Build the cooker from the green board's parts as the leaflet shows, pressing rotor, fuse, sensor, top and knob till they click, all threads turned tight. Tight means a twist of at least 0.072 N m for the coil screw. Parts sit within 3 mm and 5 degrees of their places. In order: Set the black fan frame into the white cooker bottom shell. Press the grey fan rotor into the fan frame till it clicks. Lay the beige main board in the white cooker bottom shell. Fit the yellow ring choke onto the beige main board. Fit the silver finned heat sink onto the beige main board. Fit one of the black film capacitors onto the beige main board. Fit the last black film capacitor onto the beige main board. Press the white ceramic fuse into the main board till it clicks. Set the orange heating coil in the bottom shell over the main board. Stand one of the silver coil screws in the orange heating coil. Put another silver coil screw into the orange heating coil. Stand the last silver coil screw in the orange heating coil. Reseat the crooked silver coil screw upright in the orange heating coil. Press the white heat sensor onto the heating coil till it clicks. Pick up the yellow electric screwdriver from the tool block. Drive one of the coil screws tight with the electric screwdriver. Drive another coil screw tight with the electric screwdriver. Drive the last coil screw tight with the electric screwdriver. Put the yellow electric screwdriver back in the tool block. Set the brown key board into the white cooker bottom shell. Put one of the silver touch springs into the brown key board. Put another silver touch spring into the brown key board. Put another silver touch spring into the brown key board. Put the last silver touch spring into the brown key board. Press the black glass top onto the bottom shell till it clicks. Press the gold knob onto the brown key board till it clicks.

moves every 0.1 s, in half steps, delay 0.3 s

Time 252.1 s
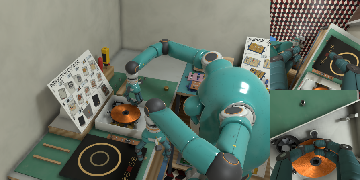C534 R498728551504600497579495439000t500490629i512508631m488505629e545665610 L518696425501600500401501489078t500548646i512453647m488453647e557642363

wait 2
R503500501
R506500504
R508502508
R508502508
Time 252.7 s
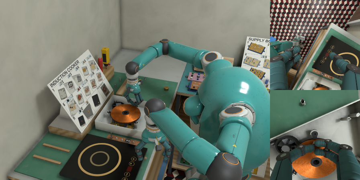C534 R498729551504600497579495438000t500490629i512508631m488505629e545665610 L518696425501600500401501489078t500548646i512453647m488453647e557642363

R508502508
R508504508
R508504508
R509504505
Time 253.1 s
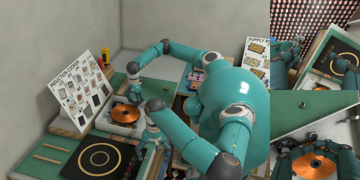C534 R500729552504600497579495438000t500490629i512508631m488505629e547665611 L518696425501600500401501489078t500548646i512453647m488453647e557642363

R507504506
R504506505
R503506503
hold
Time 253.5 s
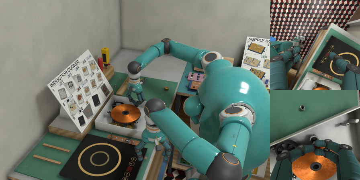C534 R501730554504600497579495438000t500490629i512508631m488505629e548665613 L518696425501600500401501489078t500548646i512453647m488453647e557642363

R500504500
hold
R500504500
hold
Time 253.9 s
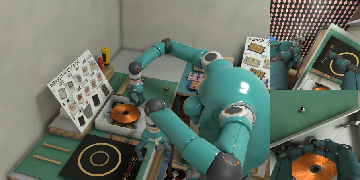C534 R502731554504600497579495439000t500490629i512508631m488505629e549665613 L518696425501600500401501489078t500548646i512453647m488453647e557642363

R500502500
R500502500
hold
R498502501
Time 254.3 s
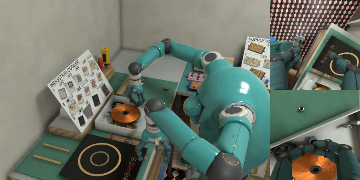C534 R502732554504600497579495438000t500490629i512508631m488505629e549665613 L518696425501600500401501489078t500548646i512453647m488453647e557642363

R498504501
hold
R500500500
hold
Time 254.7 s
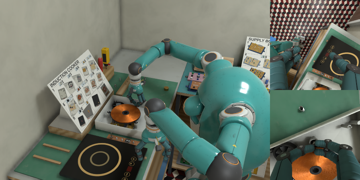C534 R502732555504600497579495438000t500490629i512508631m488505629e549666613 L518696425501600500401501489078t500548646i512453647m488453647e557642363

hold
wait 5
R500498500
hold
hold
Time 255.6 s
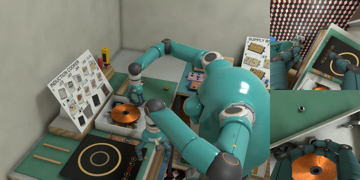C534 R502732555504600497579495438000t500490629i512508631m488505629e549666613 L518696425501600500401501489078t500548646i512453647m488453647e557642363

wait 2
R500502500
hold
R500504500
hold
R500500500
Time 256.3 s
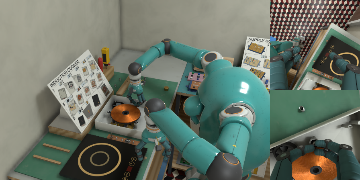C534 R502732555504600497579495438000t500490629i512508631m488505629e549666613 L518696425501600500401501489078t500548646i512453647m488453647e557642363

hold
hold
Rt500502500i500496498
hold
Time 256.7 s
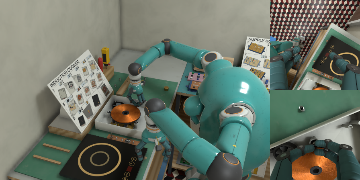C534 R502732555504600497579495438000t500490629i512508631m488505629e549666613 L518696425501600500401501489078t500548646i512453647m488453647e557642363

hold
hold
R501498502
hold
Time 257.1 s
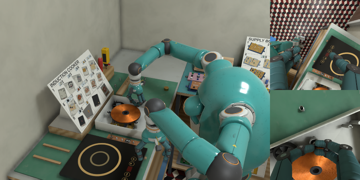C534 R502732555504600497579495438000t500490629i512508631m488505629e549666613 L518696425501600500401501489078t500548646i512453647m488453647e557642363

hold
hold
hold
R501502502
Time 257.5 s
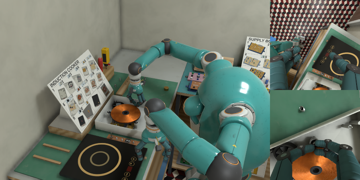C534 R502732555504600497579495438000t500490630i512508631m488505629e549666613 L518696425501600500401501489078t500548646i512453647m488453647e557642363

hold
R500504500
hold
R500500500
